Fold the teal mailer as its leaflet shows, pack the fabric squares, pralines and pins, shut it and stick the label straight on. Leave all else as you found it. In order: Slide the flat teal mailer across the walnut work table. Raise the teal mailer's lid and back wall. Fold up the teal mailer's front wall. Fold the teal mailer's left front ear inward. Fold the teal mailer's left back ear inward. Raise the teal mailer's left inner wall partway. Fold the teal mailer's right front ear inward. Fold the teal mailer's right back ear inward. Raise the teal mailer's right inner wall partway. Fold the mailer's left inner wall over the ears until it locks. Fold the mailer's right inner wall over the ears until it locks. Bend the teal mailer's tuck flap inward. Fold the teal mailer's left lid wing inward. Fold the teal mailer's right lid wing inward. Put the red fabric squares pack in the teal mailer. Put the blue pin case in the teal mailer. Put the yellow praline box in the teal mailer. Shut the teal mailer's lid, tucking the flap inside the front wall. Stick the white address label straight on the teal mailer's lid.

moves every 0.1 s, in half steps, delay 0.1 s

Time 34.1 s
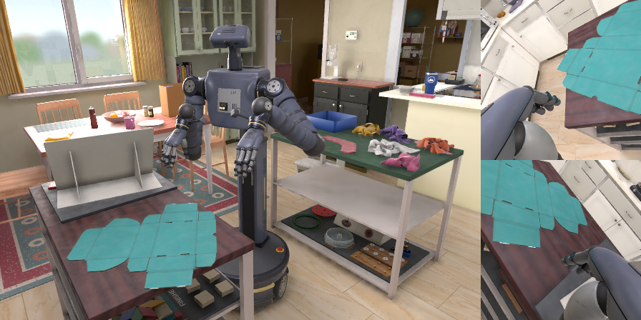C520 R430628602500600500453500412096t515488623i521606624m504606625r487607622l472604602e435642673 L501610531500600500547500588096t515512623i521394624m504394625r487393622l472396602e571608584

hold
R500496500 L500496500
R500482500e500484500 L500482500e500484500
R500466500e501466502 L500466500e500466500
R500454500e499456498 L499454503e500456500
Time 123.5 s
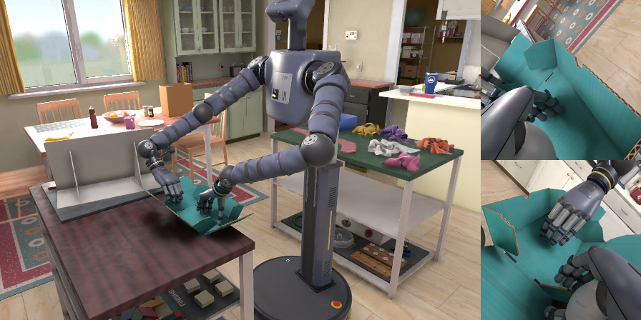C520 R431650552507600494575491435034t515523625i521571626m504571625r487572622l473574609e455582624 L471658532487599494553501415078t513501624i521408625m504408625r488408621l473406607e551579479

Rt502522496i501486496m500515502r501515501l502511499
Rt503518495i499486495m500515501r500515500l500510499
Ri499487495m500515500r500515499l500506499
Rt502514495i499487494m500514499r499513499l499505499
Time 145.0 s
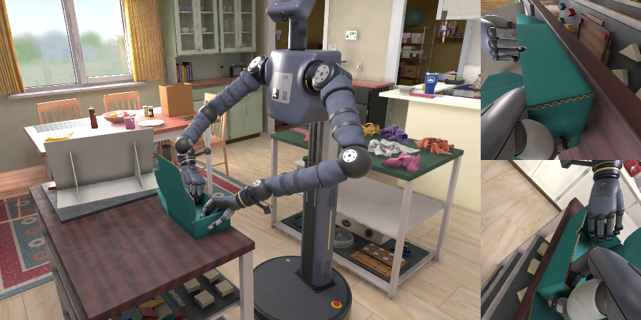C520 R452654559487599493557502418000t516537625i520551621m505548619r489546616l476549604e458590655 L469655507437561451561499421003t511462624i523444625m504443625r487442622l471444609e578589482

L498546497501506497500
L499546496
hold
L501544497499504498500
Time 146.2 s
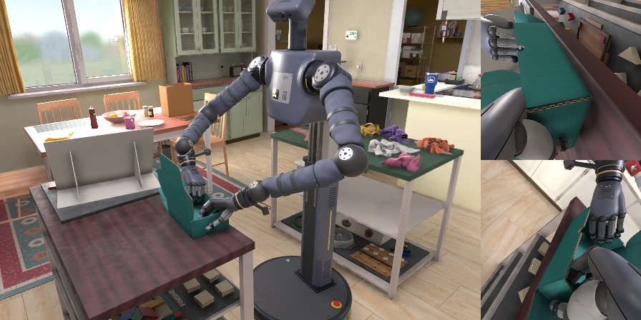C520 R452655559488599493557501418012t511529624i519557621m506555621r490554619l474559608e458591655 L468656507437563454558499419003t507462624i523444625m504443625r487443621l471443609e575588480

Rt498491500i500512503m500511503r499509501l499512501
Rt498497500i501514504m498511503r498509501l498512501
Rt499502500i502511503m498512503r498509501l498508500
Rt499503500i502507501r498510501
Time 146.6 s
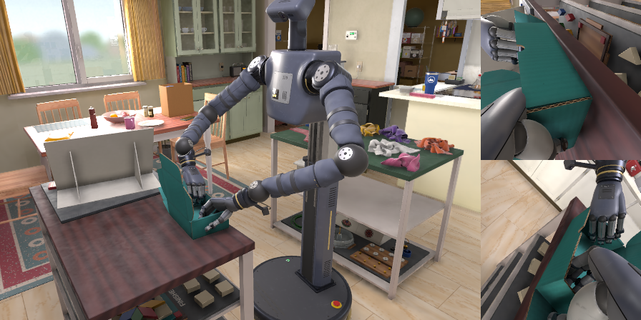C520 R452655559487599493557501418035t508518624i519569624m506567624r489564621l473573609e458591655 L468656507437563455558499418003t507462624i523444625m504443625r487443621l471443609e575588480

Rt500502500r499509501
hold
hold
hold
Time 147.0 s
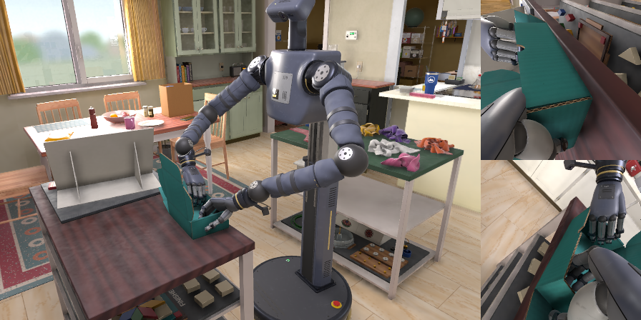C520 R452655559487599493557501418038t508521624i521574625m505573625r488575622l472576609e458591655 L468656507437563455558499418003t507462624i523444625m504443625r487443621l471443609e575588480

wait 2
R496506493
R494506492
hold
Ri500500501
hold
Rt506498501i500501501m499502500r499501500l500502500
R495494496503496505500t507494501i500505500m499506500r499505500l500506500 L504540495
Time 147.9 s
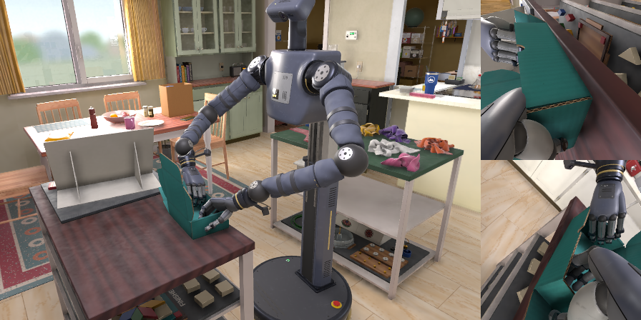C520 R452655558487599493557501418039t508521624i521574626m505573625r488575622l472576609e458591655 L468656507437563455558499418003t507462624i523444625m504443625r487443621l471443609e575588480

R497482495509488513500 L504536495
R498476494512484518500m500504500r500504500 L506534494
R498476494512486518500 L504532495
R489464505507500510500 L504530495
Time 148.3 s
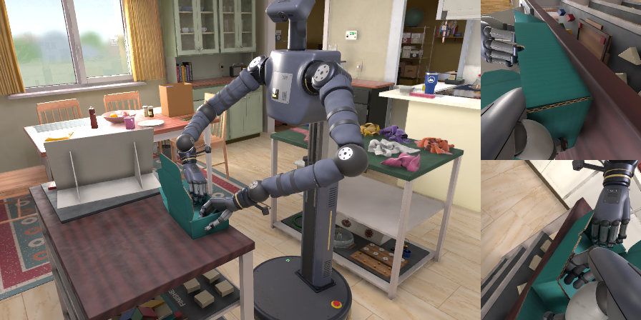C520 R452651558479598496562511422049t515515625i521579626m504579625r487579622l472582609e456588653 L468656507437563455558499418003t507462624i523444625m504443625r487443621l471443609e575588480

R475446519498522497500
R463448534493532490500
R460464541492532488500
R453482556494536487500
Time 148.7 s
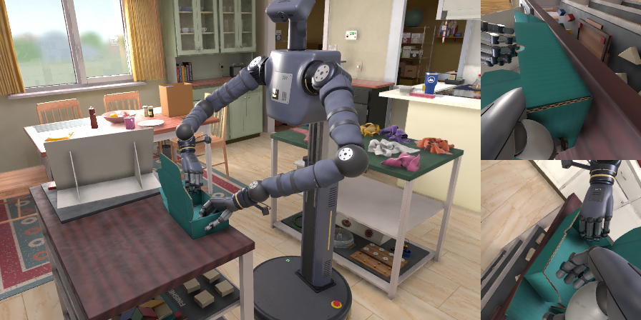C520 R447641563477597499553512416050t515515625i521579626m504579625r487580622l472582609e454584659 L468656507437562454558499418003t508462624i524444625m504443625r487443621l471443609e575588480

R442494575494542487500e512478583
R435498587494544487500
R435500589494544487500
R443508577494542487500
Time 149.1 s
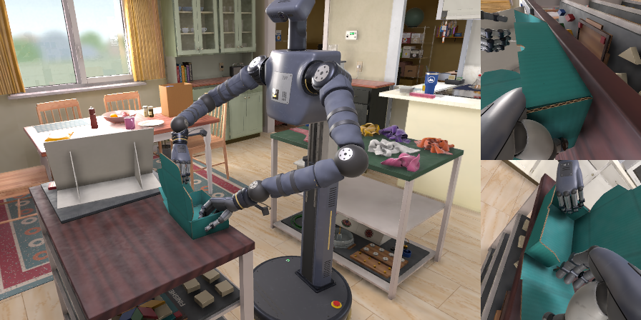C520 R436637579486599499525503403050t515515625i521579626m504579625r487580622l472582609e456579677 L468656507436562455558499418003t508462624i524444625m504443625r487443621l471443609e575588480

R452520561495536489500
R461538543499532491500
R470556527502528492500
R480572513502528492500
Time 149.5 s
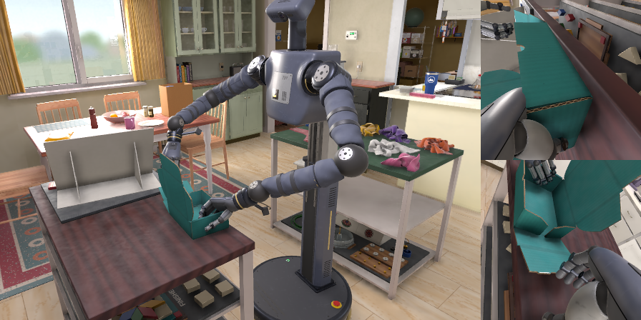C520 R427641594495600498497498400050t515515625i521579626m504579625r487580622l472582609e461577688 L468656507436562455557499418003t508462624i524444625m504443625r487443621l471443609e575588480

R488582501500528493500
R501560487490518499500
R512522475478506510500
R513498477470500516500
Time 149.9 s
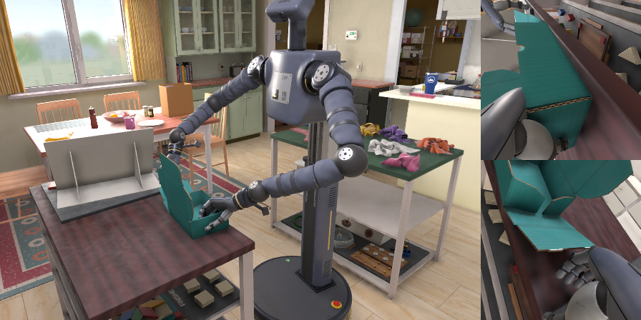C520 R425656595499600496478496402050t515514625i521579626m504579625r487580622l472582609e464583686 L468656507436562455557499418003t508462624i524444625m504443625r487443621l471443609e576588480

R508494487467498515500
R504494492467498515500
R503494491468498517500e544530519
R506488487468498517500e566556509
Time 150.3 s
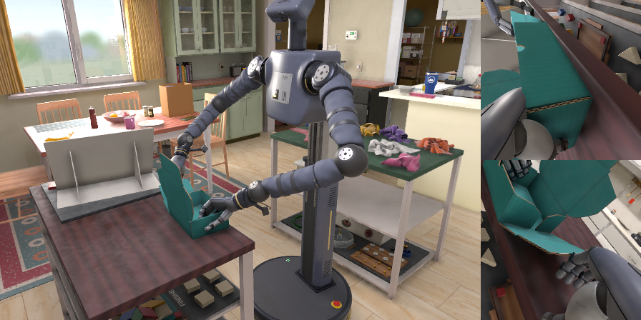C520 R427654591488595472481470407050t515514625i521579626m504579625r487580622l472582609e470585691 L468656507436562455557499418003t508462624i524444625m504443625r487443621l471443609e575588480

R508482483470498516500
R510472476476498511500
R513464469
R514462464497500502500
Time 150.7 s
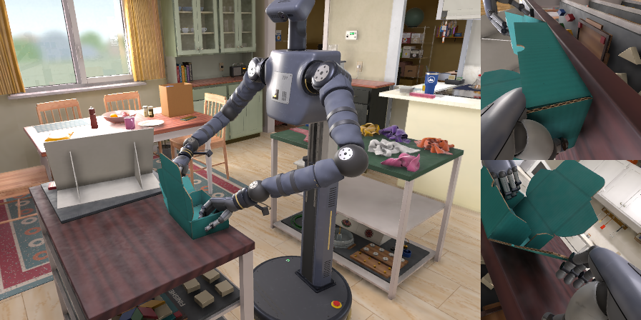C520 R429649587478585451486448416050t515514625i521579626m504579625r487580622l472582609e484596692 L468656507436562455558499418003t508462624i524444625m504443625r487443621l471443609e575588480

R518466459499498503500
R512476456498488504500
R500488457494478509500
R499496455492470513500
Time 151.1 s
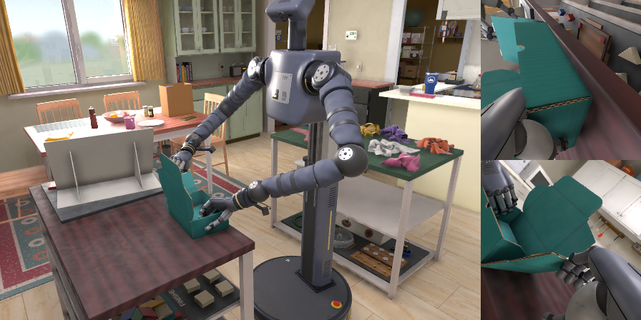C520 R433641579478583449491446416050t515514625i521579626m504579625r487580622l472582609e478593692 L468656507436562455557499418003t508462624i524444625m504443625r487443621l471443609e575588480

R498496453493468514500
R502492448494468513500
R504488445497468514500e471508450
R505492443500468514500
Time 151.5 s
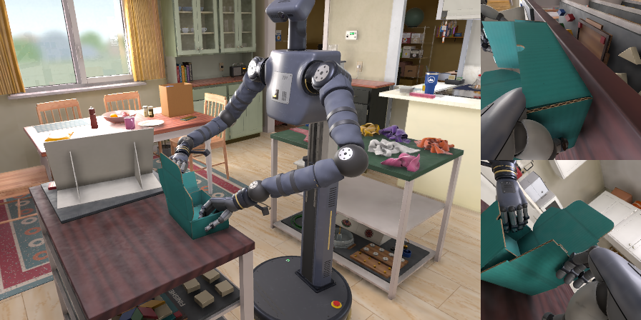C520 R434639569483578439516441421050t515514625i521579626m504579625r487580622l472582609e480602680 L468656507436562455558499418003t508462624i524444625m504443625r487443621l471443609e575588480

R505498443501468516500
R505504443502470518500
R504508445503470519500
R504516449507472522500
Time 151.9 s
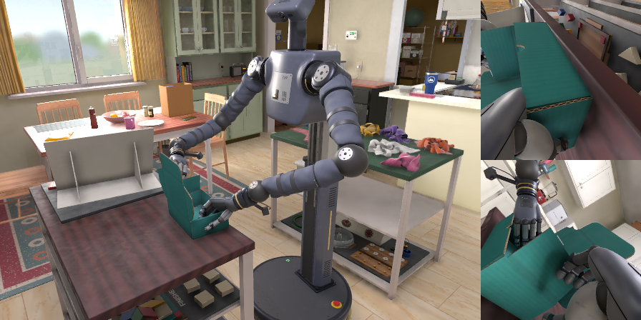C520 R436637558488576436542445428049t515514625i521577625m504579625r487580622l472582609e473603668 L468656507437562454558499418003t508462624i524444625m504443625r487443621l471443609e575588480

R505528451509476525500i500505500
R505536458512486528500
R504536471513498530500i500505500
R503532483514508532500i500503500
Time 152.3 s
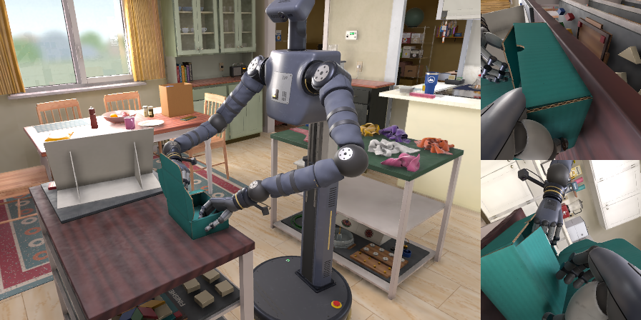C520 R437642548484577438564460434050t515514625i521579625m504579625r487580622l472582609e469602657 L468656507437562454558499419003t508462624i524444625m504443625r487443621l471443609e575588480

R503530493513514530500e497494521
R501530502510518529500e501494526
R499530506508520530500i501499500e509502525
R502530506508520530500e522514519
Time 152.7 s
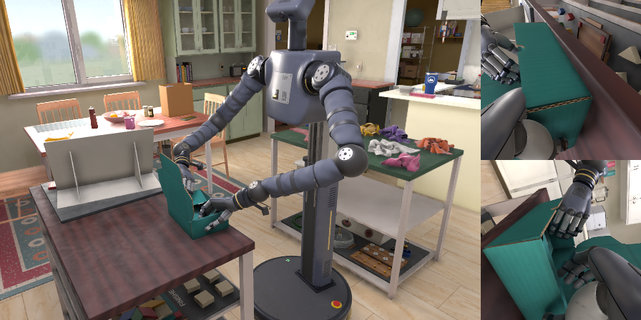C520 R438648547461575447564481426052t515514625i520583625m504579625r487580622l472582609e469601660 L467656507437562454558499418003t508462624i524444625m504443625r487443621l471443609e575588480

R503532508508520530500i501497501e541530511
R499524506504514521500i501496501
hold
Ri500496500
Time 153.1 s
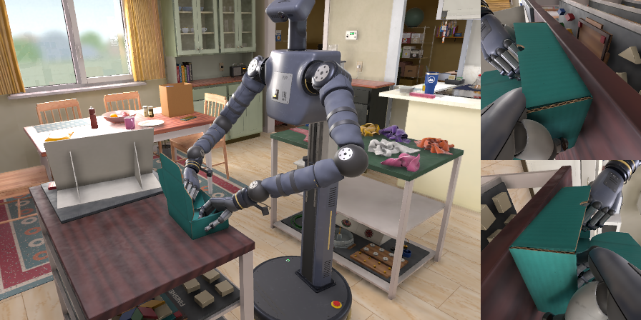C520 R438652549440567456556496417052t515514625i521582626m504579625r487580622l472582609e475605663 L467656507437562454558499418003t508462624i524444625m504443625r487443621l471443609e575588480

Ri500496500
Rt500504500i500502500m500497500r500497500l500498500
Rt502519500m500492502r499491501l499487501
Rt501518501i500491500m499493502r498492501l499487501
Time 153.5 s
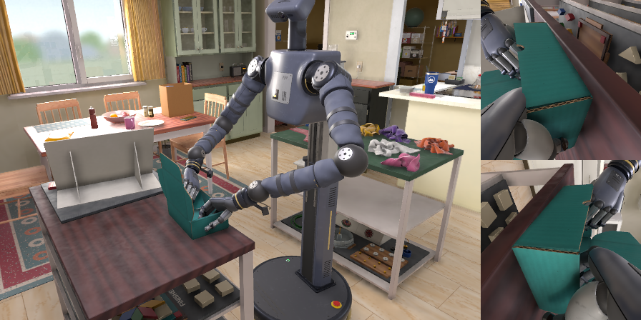C520 R438652549439567457556497417050t515515625i521581626m504579625r487579622l472582609e476606663 L467656507437562454558499418003t508462624i524444625m504443625r487443621l471443609e575588480

Rt501518500m499493502r499492501l500487500
Rt501513499m499491500r500491500l501487499
Rt502513498i500493500m500490500r501490499l501488498
Rt502520494m501489498r501490499l502490498
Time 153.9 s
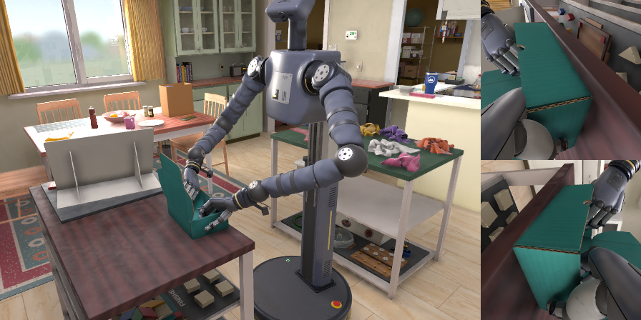C520 R438652550439567457556497417026t516533626i521577626m503571628r486569623l471565610e476606663 L467656507437562454558499418003t508462624i524444625m504443625r487443621l471443609e575588480

Rt502522493i500495500m501490498r501490498l502494499
Rt501522492i500495499m501491497r501490498
R500502493500500500500t501523492i500495499r501489497
Rt500523491i500494499
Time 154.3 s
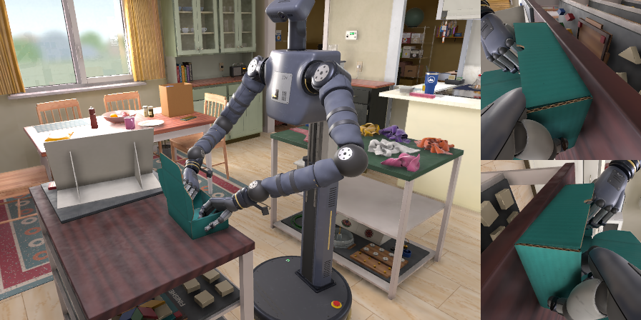C520 R437653550439567457556497417018t516537625i521572626m503566628r487560622l473555608e476606663 L467656507437562454558499418003t508462624i524444625m504443625r487443621l471443609e575588480

Ri500494499
hold
Rt499505498i500497499r501498499l499503501
R500502493500504500500t500518494i499490498m501489496r501499499l499506501
R501502494499508503500t502531486i499484495m501486494
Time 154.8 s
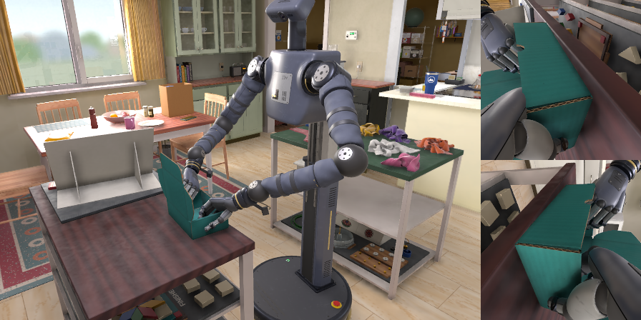C520 R437653550438566457555498417017t516535626i521569626m503565628r487559623l473556609e476606663 L467656507437562454558499418003t508462624i524444625m504443625r487443621l471443609e575588480

R501502497499510506500t504541479i499481494m501486493r501497498
R499500498500510507500r501494498
R501500497502512506500t504538480i500485495
R501500494499512506500t503534482i500492498m500489496r501492497 L506530498
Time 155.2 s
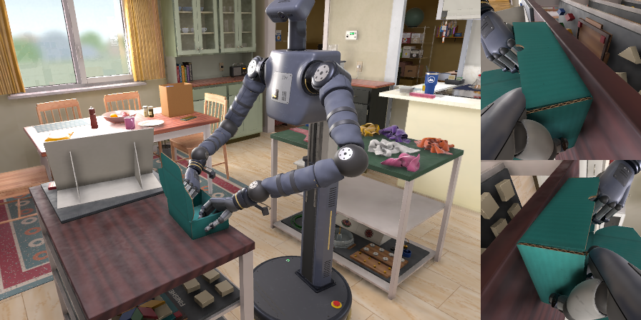C520 R437652551432563462549501413004t517542624i521560623m504561625r487561622l472561609e482610662 L467656507437562454558499418003t508462624i524444625m504443625r487443621l471443609e575588480

R501506494499508503500m500490496r501491496
R499516496
R499524496
R499530496500502500500
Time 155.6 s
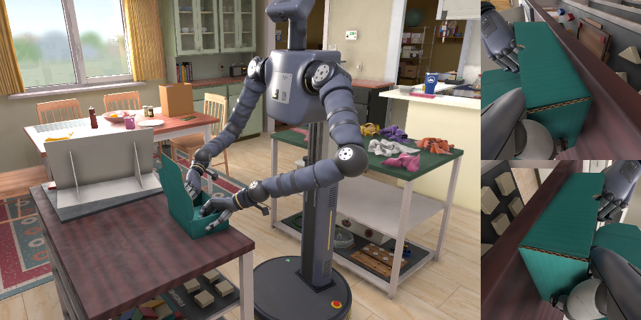C520 R437653551429561465545502411004t515541624i521560624m503561626r487561622l472561609e487613661 L468656507437562454558499418003t508462624i524444625m504443625r487443621l471443609e576588480

R498538497
R498546497i499490496m501489495r501495498
R499546498l501498499
hold
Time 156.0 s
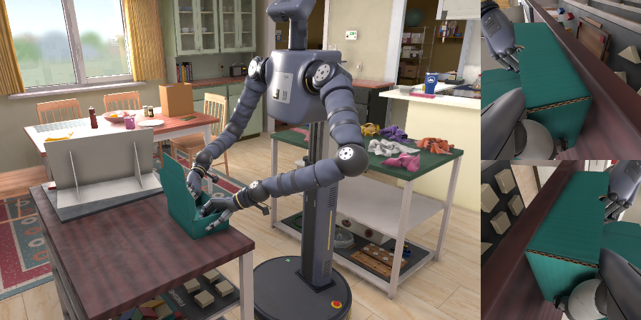C520 R437655550428560465545501410004t510542624i520560623m503561626r487562622l472561610e488613660 L468656507437562454558498419003t508462624i524444625m504443625r487443621l471443609e575588480

hold
hold
R497524499 L502518499
R498510501 L502506499
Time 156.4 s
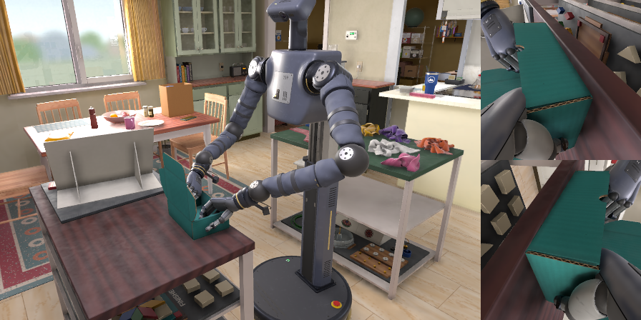C520 R437655550428560465544501410004t509542623i520560623m503561626r487562622l472561609e488613660 L468656507437562453559498419003t508462624i524444625m504443625r487443621l471443609e575588480

R497498499 L500494500
R499486496 L501486494
R512486475500502500500 L511486473499504503500
R525492452498504501500t508532483i500489496m501488495r501495498l500499500 L523494448501506502500
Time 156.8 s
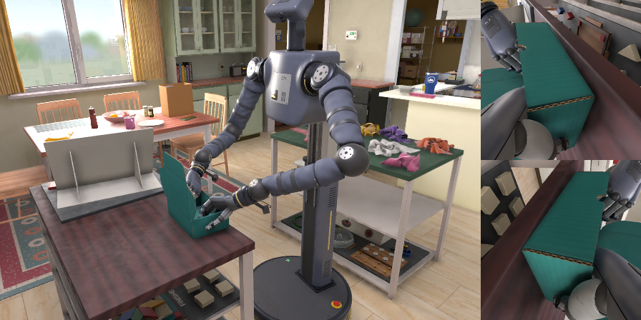C520 R437653549429562466545502411004t511542624i520561624m503561626r487562622l473561609e488614660 L468653505437562454558498418003t509462624i524444625m504443625r487443622l472443609e576586479

R535498441500506500500 L529500435501506502500
R531500443499506498500 L525502437501506502500
R518508466 L513508462
R503512491 L502512489
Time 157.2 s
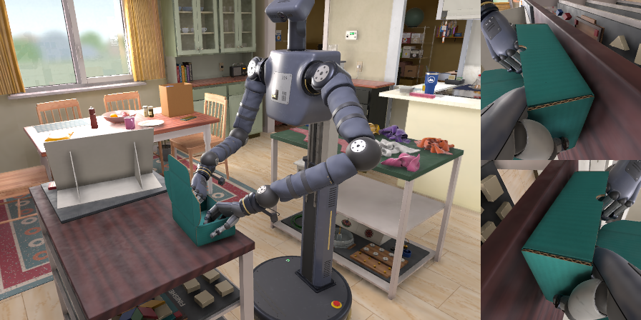C520 R444653537428562468542502409004t511542623i520561624m504562626r488562622l473561609e495617649 L474653492435562456554498416003t509462624i524444625m504443625r487443622l472443609e582580476

R498514501 L499512503
R499514503500500500500 L501512504
R501518502504500502500
R502524499509502503500 L500508500
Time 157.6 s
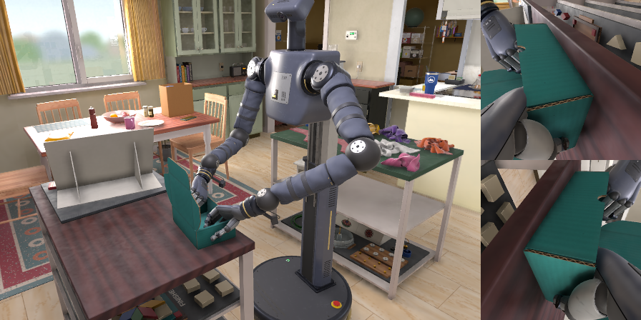C520 R444654537427561468542502409004t510542623i520561624m504562626r488562622l472561609e495617647 L474655492435562457555499416003t509462624i524444625m504443625r487443622l472443609e583582477

R500524500508502502500 Lt509464482m500508496l500502500
hold
hold
Rt508532483r500496499
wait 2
Le511518512
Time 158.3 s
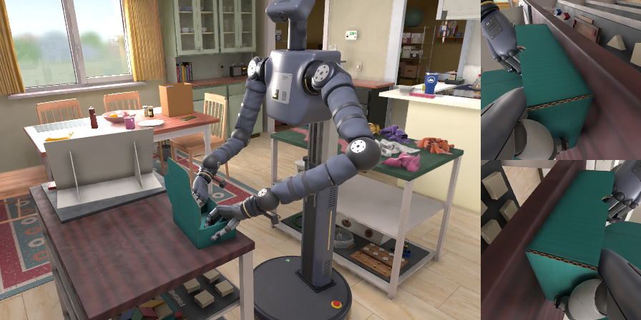C520 R444655537426560470541506409004t510542623i520561624m504561626r487562622l472561609e496618646 L474655492435563457555499416003t509462624i524444625m504443625r487443622l472443610e582581477

hold
hold
Le511516512
hold
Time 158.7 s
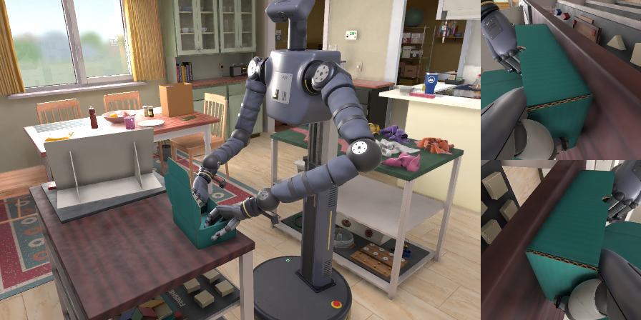C520 R444655537426560470541506409004t509542623i520561624m504561626r487562622l472561609e496618646 L474655492435563457555499416003t509462624i524444625m504443625r487443622l472443610e583583477

hold
Lt508464482m501508496l499503499e511518512
hold
Rt510532483l501498500 Le510520515
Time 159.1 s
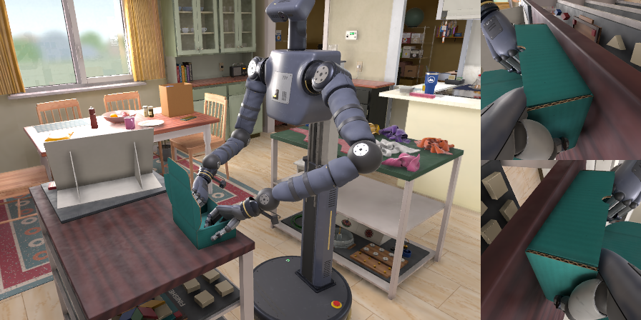C520 R444655537426560470541506409004t509542623i520560624m504561626r487562622l472561609e497618646 L474655492435563457555499416003t509462624i524444625m504443625r487443622l472443610e585585479

hold
Le512522518
hold
L498508501498500501500l501503499e516530528
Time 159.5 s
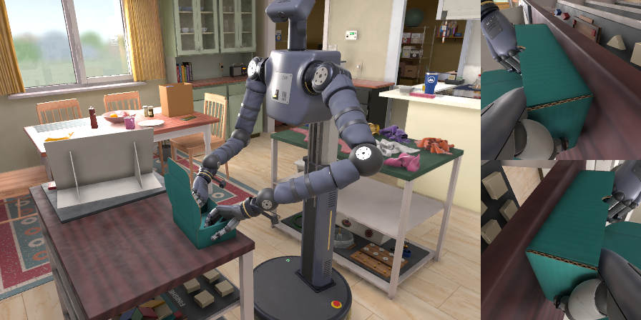C520 R444655537426560470541506409004t510542623i520561624m504561626r487562622l472560609e497618646 L474655492435563457555498416003t509462624i524444625m504443625r487443621l471444609e587589482

Le521540539
Le520544544
Le518548553
Le513542549
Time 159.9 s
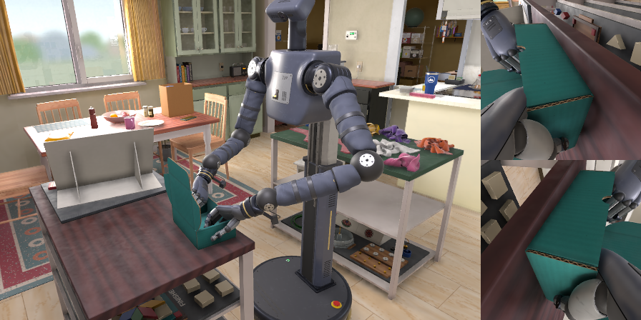C520 R444655537426560470541506409004t510542623i520561624m504561626r487562622l472560609e497618646 L474655492435563456555498416003t509462624i524444625m504443625r487443622l472444609e590596489

hold
hold
L497506499t506469486i496515494m500507497r501504499l501502500
L494506499500498500500t502486496i498506498m500503499r500502499l500501500
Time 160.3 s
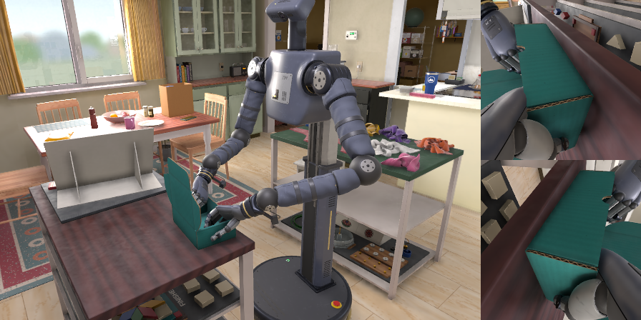C520 R444655537426560470541506409004t510542623i520561624m504561626r487562622l472560609e496618646 L474655492435562456555498416003t509462624i524444625m504443625r487443622l472444609e592601495

L494504499500496500500t500501500i501500500m500499500r500499500l500499500
L493502497500496500500t501502500i501498500m500498500r500498500l500498500
L492502496500496500500t501503500i501497500m500497500r500497500
L492502496500496500500t500503500i501496500m500496500r500496500l500498500
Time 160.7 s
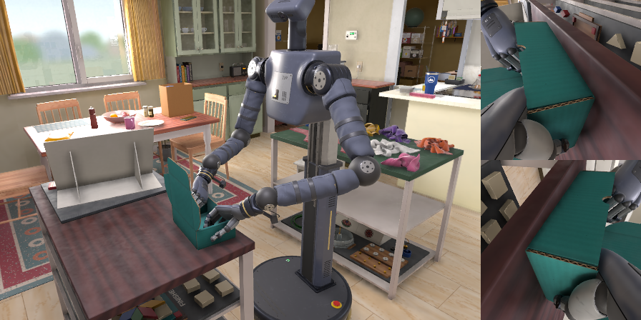C520 R444655537426560470541506409004t510542623i520561624m504561626r487562622l472560609e497618645 L473655492437563455557498418007t508464625i524442626m504441625r487441622l472442610e592602496

L493500497500496500500t503512500i500490500m500490500r500491500l500488499
L494494499501496497500t504518500i499483500m500483500r500485500l500482500
L503466505505498489500t505523500i499478500m500479500r500480500l501480501
L514436510509500484500t503520500i498480500r501484500l500479500e510492493
